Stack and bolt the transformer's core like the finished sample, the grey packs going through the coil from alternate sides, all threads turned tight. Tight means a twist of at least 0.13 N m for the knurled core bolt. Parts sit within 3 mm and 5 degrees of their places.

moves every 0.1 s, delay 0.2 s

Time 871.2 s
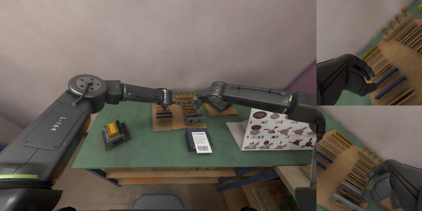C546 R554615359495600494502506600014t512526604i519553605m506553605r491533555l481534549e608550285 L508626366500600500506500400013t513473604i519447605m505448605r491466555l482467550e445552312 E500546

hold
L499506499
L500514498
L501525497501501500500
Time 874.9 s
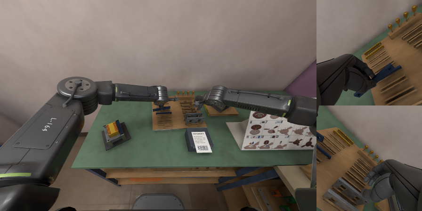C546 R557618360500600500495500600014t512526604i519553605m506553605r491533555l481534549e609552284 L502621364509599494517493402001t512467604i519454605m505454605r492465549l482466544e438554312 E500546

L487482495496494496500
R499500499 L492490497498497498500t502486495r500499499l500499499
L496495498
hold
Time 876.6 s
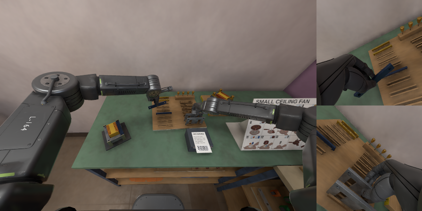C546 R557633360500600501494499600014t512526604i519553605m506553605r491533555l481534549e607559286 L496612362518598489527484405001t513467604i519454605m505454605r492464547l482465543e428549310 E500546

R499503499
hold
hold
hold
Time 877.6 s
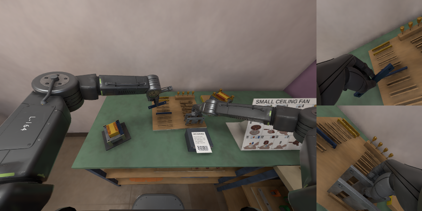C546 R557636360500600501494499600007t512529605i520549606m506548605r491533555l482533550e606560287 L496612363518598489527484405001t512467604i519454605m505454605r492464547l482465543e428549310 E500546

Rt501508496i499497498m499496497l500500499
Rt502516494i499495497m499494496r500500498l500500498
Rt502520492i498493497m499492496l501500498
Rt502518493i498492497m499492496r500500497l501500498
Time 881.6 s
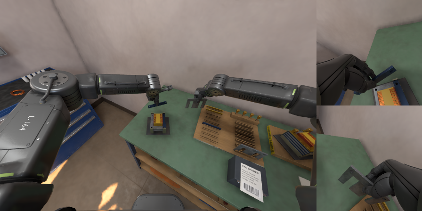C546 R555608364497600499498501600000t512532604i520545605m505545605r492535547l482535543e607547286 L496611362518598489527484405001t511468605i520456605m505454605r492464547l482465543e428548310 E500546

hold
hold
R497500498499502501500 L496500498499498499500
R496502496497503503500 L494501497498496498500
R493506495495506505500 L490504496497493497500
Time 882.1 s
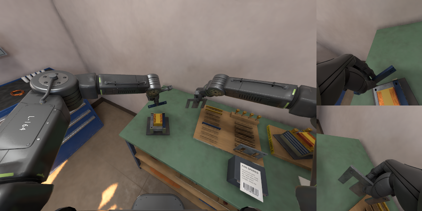C546 R555608364497600499498501600000t512532604i520545605m505545605r492535547l482535543e607547286 L496611362518598489527484405001t511468604i520456605m505454605r492464547l482465543e428548310 E500546

R491508494493508507500t502518493i497491496r499501499 L486505496495490496500t503485494
R489511493492510509500 L481507495494487495500
R488513492490512511500 L476509493492484494500
R488513492489513512500 L472510491491482493500e481501494
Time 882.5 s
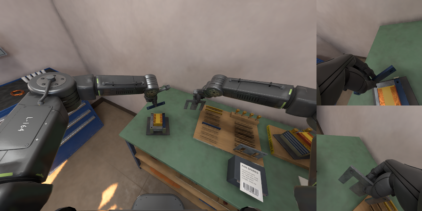C546 R553610363492599494504506600000t512532604i520545605m505545605r492536547l482535543e606548287 L494613362522597487533480408001t512468604i520456605m505454605r492464547l482465543e426549310 E500546

R489513492488514512500 L469511490491481492500e481498494
R489513492488514513500 L468511490491481492500i497508496e478499492
R490512492488514513500 L468511490491481493500e477505491
R490512492488514513500 L470511490491482493500e478509491
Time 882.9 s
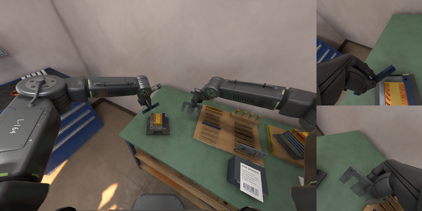C546 R549615360475595483518522596000t512532604i519545605m505545605r491536547l481535543e605550289 L485616359534592483550467420001t512468604i520455605m505454605r492464547l482465543e420550308 E500546

R491510493488514513500 L472511490490482493500e480510491
R491510493488514513500 L475511490490482492500e483508491
R492509494488515513500 L478511490490481492500
R493509493488515513500 L482512490491481492500
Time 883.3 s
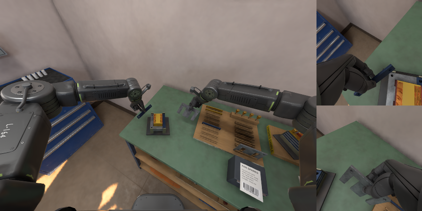C546 R545619358460588476528537589000t512532604i519546605m505545605r491536547l481535543e604553290 L476620357544588482561456434001t512468604i519455605m505454605r492464547l482465543e412552305 E500546

R493508494488514513500 L487512490491481492500
R494508494488514513500 L492512491490481492500
R494508494488514513500 L496512492490482492500
R494507494488514513500 L500512493490482492500
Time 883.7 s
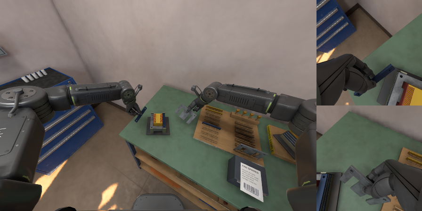C546 R542622356440575473535556575000t512532604i519546605m505545605r491536547l481535543e604557290 L470624353558580484569442457001t512468604i519455605m505454605r492464547l482465543e406554302 E500546

R494507494488514513500 L504512494491482492500
R495507494488514513500 L507511494491482493500
R494507494488514514500 L509511494492484493500
R495506494488514514500e499509500 L510509495493486494500
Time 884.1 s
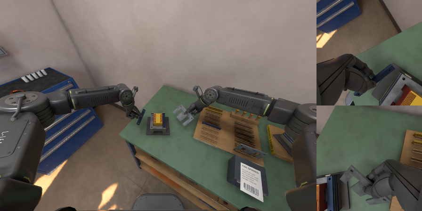C546 R539625355425561474537571560000t512532604i519546605m505545605r491536547l481535543e604560290 L471628352568573488570431480001t512468604i519455605m505454605r492464547l482465543e405559301 E500546

R494506494488514513500e500509498 L510507496494488494500
R494506494487514513500e500511497 L508505497495491496500
R494507493487514513500e500513497 L505504498497494497500
R494507494488514513500t501517493i499491496m499492496 L503502498498497498500
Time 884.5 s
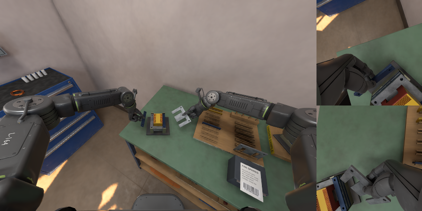C546 R537627353413545480533584543000t512532604i519546605m505545605r491536547l481535543e604564289 L474632351574567494567426497001t512468604i519455605m505454605r492464547l482465543e406562301 E500546

R493507493488514513500
R493508493488514513500
R492508493488514513500
R493508493488514513500
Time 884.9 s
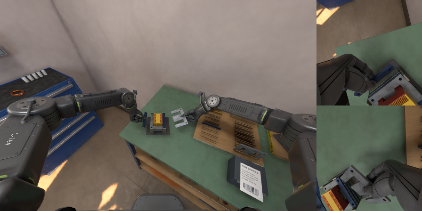C546 R535629352405530488526593527000t512533604i519546605m505545605r491536547l481535543e605568287 L476633350576565495565424502001t512468604i519455605m505454605r492464547l482465543e406564301 E500546

R493508493489513512500
R493507493490511511500
R494506494492509509500
R495504496494507507500
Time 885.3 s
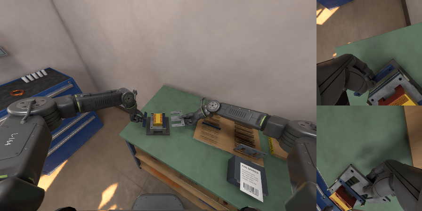C546 R532632350401513502513599508000t512533604i519546605m505545605r491536547l481535543e605573285 L476633350576565495565424502001t512468604i519455605m505454605r492464547l482465543e406564301 E500546

R497502497496505505500
R498501497
hold
hold
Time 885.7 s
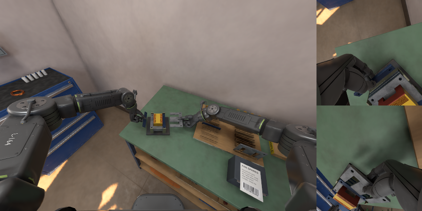C546 R531634350401506510506600501000t512533604i519546605m505545605r491536547l481535543e605576283 L476633351576565495565424502001t512468604i519455605m505454605r492464547l482465543e406564301 E500546

hold
R498499499 L501499499
R496500499501500501500 L503500498501501500500
R494501499501500503500 L505501498
R494502499502500504500 L506501498501502500500
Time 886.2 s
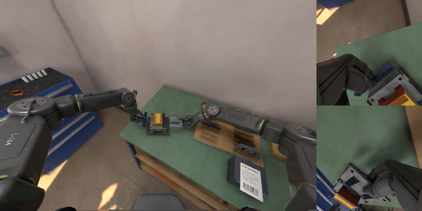C546 R530634349401505510505600500000t512533604i519546605m505545605r491536547l481535543e605576283 L476633351576565495565424502001t512468604i519455605m505454605r492464547l482465543e406564301 E500546

R494502499 L506501499501502499500
R493502499502499503500 L507501499502502499500
R493502498502499503500 L507501499502502499500
R492502498502499504500 L507501498502502500500
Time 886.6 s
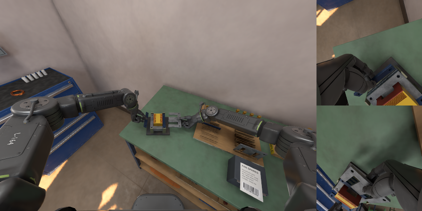C546 R528635350401502510502600502000t512533604i519546605m505545605r491536547l481535543e605578283 L478633350576565494565424499001t512468604i519455605m505454605r492464547l482465543e408564302 E500546

R493502499 L506501498501502500500
R494501499501500502500 L506500498
R494500499 L505500499
R494499499 L505500499
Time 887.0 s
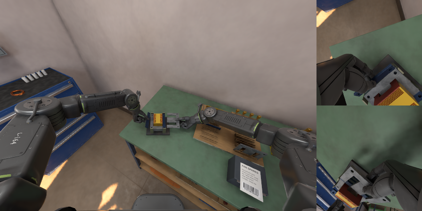C546 R526636349400498509498600504000t512533604i519546605m505545605r491536547l481535543e603581283 L480634350576565494565424497001t512468604i519455605m505454605r492464547l482465543e409565302 E500546

R494499498 L504500500
R495499497 L503499500
R496499497 L503499500
R496499498500499500500 L504499500500499500500
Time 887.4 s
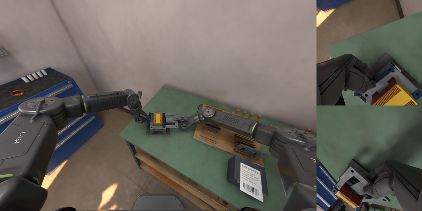C546 R524636349400497509498600504000t512533604i519546605m505545605r491536547l481535543e602582284 L482634350576565494564424496001t512468604i519455605m505454605r492464547l482465543e410565303 E500546

R495499499 L505500499500498500500
R495500500500498500500t500517493 L505500498500497500500
R495500501500498500500 L505500498500497500500
R494500501500497500500 L505500498500496500500
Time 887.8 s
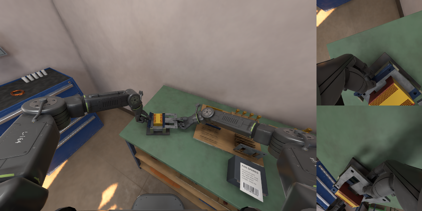C546 R523636349400497508498600504000t512533604i519546605m505545605r491536547l481535543e602582284 L483634351576565494565424497001t512468604i519455605m505454605r492464547l482465543e411565304 E500546

R494499501500497500500 L505500498500496500500
R494499501500496500500 L505501497501495500500e505498503
R495500501 L504501498
R494500501501497501500 L503500498
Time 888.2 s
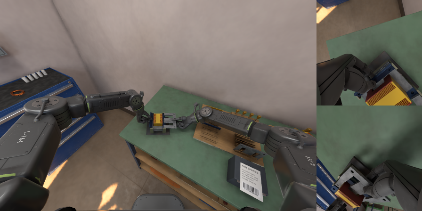C546 R521637350400497505498600504000t511533604i519546605m505545605r491536547l481535543e600582286 L485635351576565497565424500001t512468604i519455605m505454605r492464547l482465543e412566304 E500546

R494500500501497501500 L501499498500499500500
R493499500
R493499500500499500500
R493500499 L499499499
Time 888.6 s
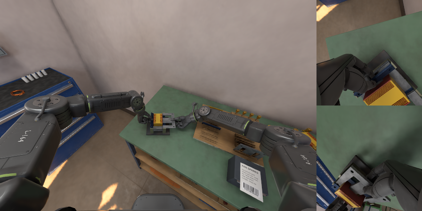C546 R519637350400497501497600504000t511533604i519546605m505545605r491536547l481535543e598583287 L487635350576565500565424502001t512468604i519455605m505454605r492464547l482465543e413565304 E500546

R493500499 Lt502486495i499508497
R493500498
R493499499
R493499499
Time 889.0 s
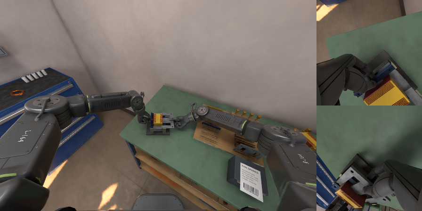C546 R517637350400497501497600504000t511533604i519546605m505545605r491536547l481535543e596584288 L486635350576565500565424502001t512468604i519455605m505454605r492464547l482465543e413565304 E500546

R492499499e495498506
R492499499
R492499498
R493500498
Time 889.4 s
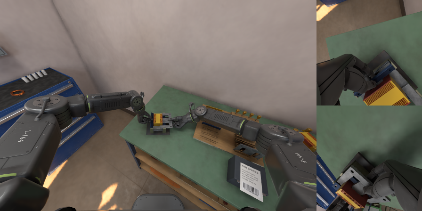C546 R515637351400497501497600504000t511533604i519546605m505545605r491536547l481535543e595584289 L486635350576565500565424502001t512468604i519455605m505454605r492464547l482465543e413565304 E500546

R495499499
R497499499
hold
hold
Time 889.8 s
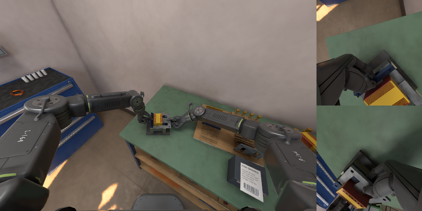C546 R513637350400497501497600504000t511533604i519546605m505545605r491536547l481535543e594583290 L486635350576565500565424502001t512468604i519455605m505454605r492464547l482465543e413565304 E500546

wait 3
L500499498
hold
hold
L500499499
hold
hold
R499499499500500499500t501513495i499494498m500493497 Lt501489496i499506497m500506497
R499498499500500496500t500505498i500498499m500498499 L499498499t500496499i500502499m500502499
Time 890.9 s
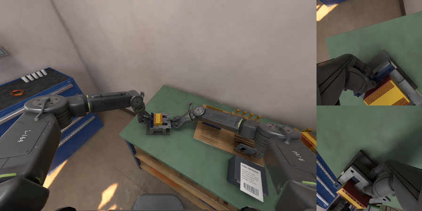C546 R513637351400497501497600504000t511533604i519546605m505545605r491536547l481535543e594583290 L487635350576565500565424502001t512468604i519455605m505454605r492464547l482465543e413565304 E500546

R499498499499500493500t500499500i500501500m500501500 L499497499t500501500i500499500m500499500
R499497499499500490500t500499500i500501500 L498496499t500501500i500499500
R499497499499500489500t500498500i500501500m500501500 L498495498t500502500i500498500m500498500
R499497499499500489500t500497500i500501500m500502500 L497495498t500502500i500498500m500498500
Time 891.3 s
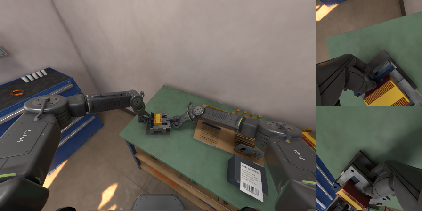C546 R512637351400500501500600504002t512532604i519547605m505547606r491536547l481535543e594582291 L486635350576565500565424502003t512469605i520454605m505453605r492464547l482465543e413565304 E500546

R499497499499500489500t500495500i500504499m500505499r500499501l500500501 L497496499t500504500i500495500m500495500r500501501l500501501
R499498499498500489500i500504499m500505499l500500502 L496498499t501503500r500501504l500500502
R500498499498500488500t501497500i500504499m500503499r500498505l500499503 L496499500500501499500r500501503l500501503
R500498499498500488500i500501500m500501500r500499504l501498505 L496499500r500501506l501501505
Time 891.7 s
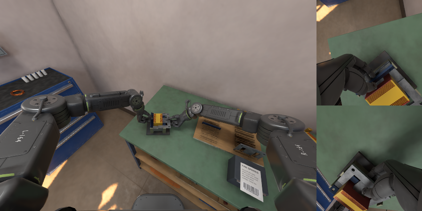C546 R512637351401514501514599502010t512528604i519551605m505551605r491536547l481535543e594576294 L486633350576565500565424502011t512472605i520450605m505449606r492465548l482465543e412564304 E500546

R501498499499500489500l501499503 L496500500501501499500r500501504
R503498499500500492500r500500502 L496500500501501499500r500501504l500500502
R505498499l500500501 L495501500501501498500r500500502l500500501
R506499499r500500502 L495501499501501495500l500500501
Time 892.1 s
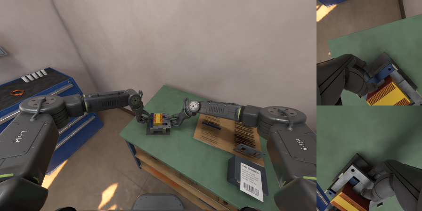C546 R513637351403526501526597500014t512526604i519553605m505553605r491534551l482533548e592570297 L485633351577564500564423501014t513473605i520448605m505447606r492466553l482466548e411564304 E500546

R507499499l500500501 L496501499500501492500l500501502
R507499499r500500502l501500501 L496501499500500490500l500500501
R507499499 L496502499500500489500l500501501
R507499499 L496502499500500489500
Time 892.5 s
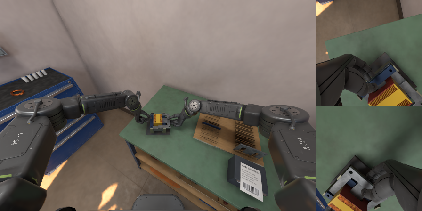C546 R514637351404530500530596500014t513526604i519553605m505553605r491534553l481533549e593569297 L483634351580560499560420500014t513474605i520448605m505447606r492466555l482467549e409565302 E500546

R507499499r500500501l500500501 L496502498500500489500
R507499498
R507499498 L498500499
R506498499
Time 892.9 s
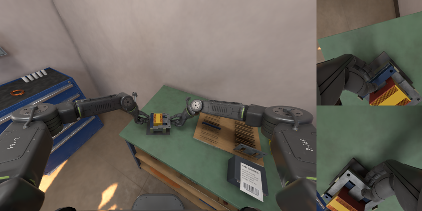C546 R517637351404530500530596500014t513526604i519553605m505553605r491534555l482533550e594569296 L482634351587549499549413500014t513474605i520448605m505447606r492466555l482468550e405569299 E500546

R506497499
R504495499
R502493499
R501492499
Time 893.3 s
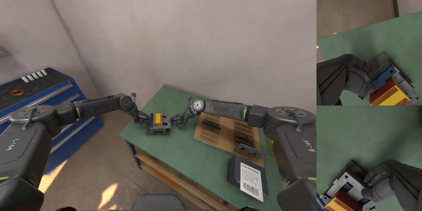C546 R519637351404530500530596500014t513526604i519553605m505553605r491534555l482533550e595569295 L482634351588547499547412500014t513474605i520448605m505447606r492466555l482468550e404570299 E500546

R500492499
R498494499
R495497499e496497503
R493499499e494498505
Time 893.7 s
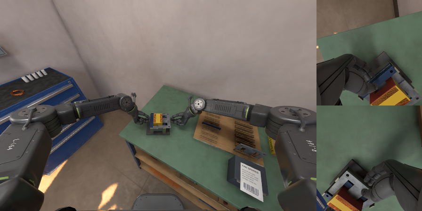C546 R520634351404530501530596500014t513526604i519553605m505553605r491534555l482533550e596568295 L482634351588547499547412500014t513474605i520448605m505447606r492466555l482468550e404570299 E500546

R492499498
R492499498
R492499499
R493499499m500499500 L502499498
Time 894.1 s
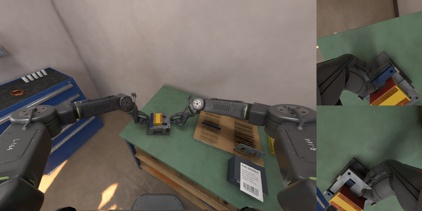C546 R518634351404530500530596500014t513526604i519553605m505553605r491534555l482533550e595567296 L482634351588547499547412500014t513474605i520448605m505447606r492466555l482468550e404570299 E500546

R493499499 L504499498
R493499499 L506499499
R492500499 L506499499
R492500499
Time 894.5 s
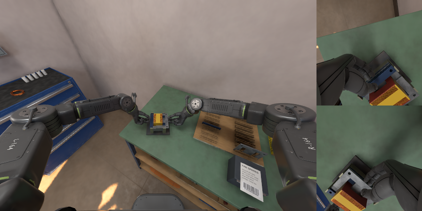C546 R515634351404530500530596500014t513526604i519553605m505553605r491534555l482533550e594567297 L483634351588547499547412500014t513474605i520448605m505447606r492466555l482468550e404570299 E500546

R492500499 L503500499
R493499499 L503500499
R494499499
R496499499 L503499499
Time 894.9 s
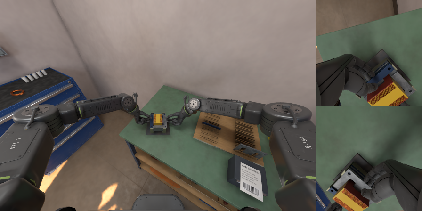C546 R513634351404530500530596500013t513526604i519553605m505552605r491534555l482533550e592567298 L484634351588547499547412500014t513474605i520448605m505447606r492466555l482468550e405570299 E500546

R497499498
R498499498m500501501
hold
hold
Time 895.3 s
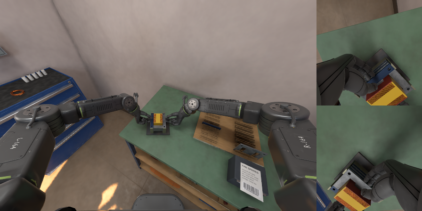C546 R512634351404530500530596500014t513526604i519553605m505552605r491534555l482533550e592567298 L485634351588547499547412500014t513474605i520448605m505447606r492466555l482468550e406570300 E500546

R506497499 L494498498501500499500m501501500
R513494499499500499500 L487495498501500500500
R522486499499500496500 L478488498501500502500e488489495
R528477499500500493500 L474480498501500506500
R533471500502498488500m500500499 L474472500502502511500
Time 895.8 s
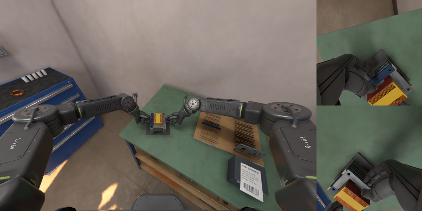C546 R513634351405530500530595500014t513526604i519553605m505553606r491534555l482533550e593566298 L483634351588547500547412500013t513474605i520448605m506447606r492466555l482468550e405570299 E500546

R538470500504495484500 L478468501503505515500m499500500
R542477501506491483500e511472494 L489474503505510515500
R546487501507488483500e510479493 L499482505507514513500
R548495501509486484500e511486491 L507489507509516511500
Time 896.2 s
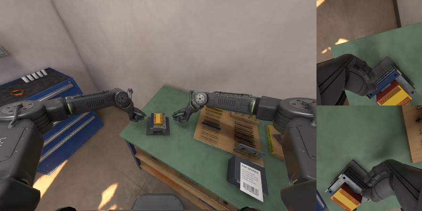C546 R524626351409541499541591502014t513526604i519553605m505553605r491534555l482533550e598559295 L475626351583556499555417497013t513474605i520448605m506448606r492466555l482468550e401563298 E500546

R548498500509485484500e511489490 L510490508510517511500
R546500498510484485500e511491490 L511490508510518511500
R544499496509484485500 L512488508510518511500
R541499496510484485500 L512486509510518510500
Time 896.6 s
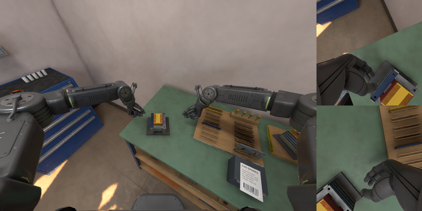C546 R540624351419558491556581518014t513526604i519553605m505553605r491534555l482533550e602552291 L475622353573567491565427479013t513474605i520448605m505448606r492466555l482468550e404558300 E500546

R540499496510485484500 L512486510510518510500
R537499496510485484500 L513485510510518510500
R534499496510485484500 L514485510510518510500
R531499495509485485500 L515485511510518510500
